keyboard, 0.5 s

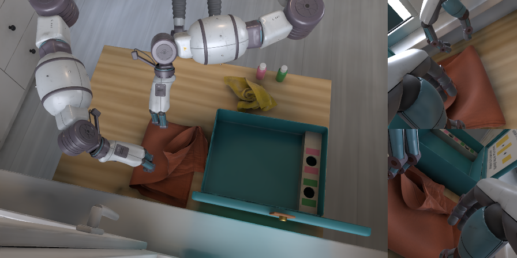R -235 996 282, 0 100 -1, 97 0 -22, 46, tips 21 25 153, 30 91 155, 6 91 154. L -155 988 461, -1 100 -1, 7 1 100, 46, tips 21 -25 153, 30 -91 154, 6 -91 154. Camera 1873, -4 93 37, 100 4 0

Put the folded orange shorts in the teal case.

R> a7 f7 s7 x1 L> a13 f8 w1 q18
